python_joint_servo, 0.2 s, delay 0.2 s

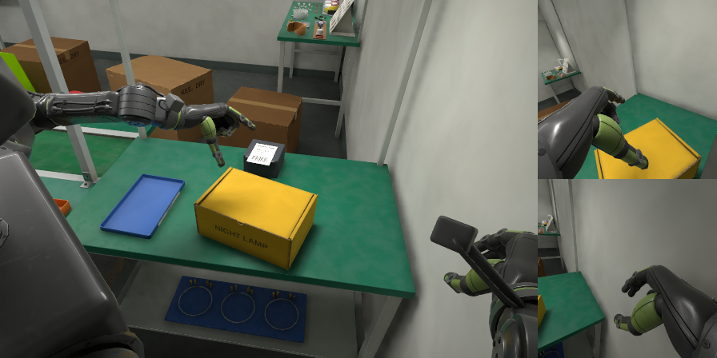R joints 29 52 16 128 65 -86 46, 453 -302 378, 39 46 -80, 92 -19 34, 40, tips 15 19 124, 24 74 126, 7 74 125, -10 40 66, -22 39 60. L joints 57 73 -51 134 41 -55 86, 481 203 299, 39 -46 -80, -92 -19 -34, 72, tips 15 12 123, 15 -105 124, 6 -44 74, -10 -40 66, -21 -39 59. Torso joints 443. Base. Camera 77 -323 716, 55 57 -62, 74 -68 4
right.servo_j([0.507, 0.906, 0.280, 2.229, 1.138, -1.505, 0.807])
right.gripper.move(0.040)
right.move_thumb(0.015, 0.019, 0.124)
right.move_index(0.024, 0.074, 0.126)
right.move_middle(0.007, 0.074, 0.125)
right.move_ring(-0.010, 0.040, 0.066)
right.move_little(-0.022, 0.039, 0.060)
left.servo_j([0.999, 1.274, -0.891, 2.343, 0.717, -0.962, 1.508])
left.gripper.move(0.072)
left.move_thumb(0.015, 0.012, 0.123)
left.move_index(0.015, -0.105, 0.124)
left.move_middle(0.006, -0.044, 0.074)
left.move_ring(-0.010, -0.040, 0.066)
left.move_little(-0.021, -0.039, 0.059)
torso.move(0.443)
base.move(0.000, 0.000, 0.000)

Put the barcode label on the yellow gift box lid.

right.servo_j([0.538, 0.869, 0.166, 2.243, 1.080, -1.478, 0.843])
right.gripper.move(0.030)
right.move_thumb(0.015, 0.024, 0.124)
right.move_index(0.024, 0.068, 0.126)
right.move_middle(0.007, 0.069, 0.125)
right.move_little(-0.021, 0.039, 0.060)
left.servo_j([0.941, 1.310, -0.912, 2.271, 0.668, -0.820, 1.437])
left.gripper.move(0.054)
left.move_thumb(0.015, -0.002, 0.125)
left.move_index(0.015, -0.090, 0.126)
left.move_middle(0.006, -0.044, 0.075)
left.move_ring(-0.010, -0.040, 0.065)
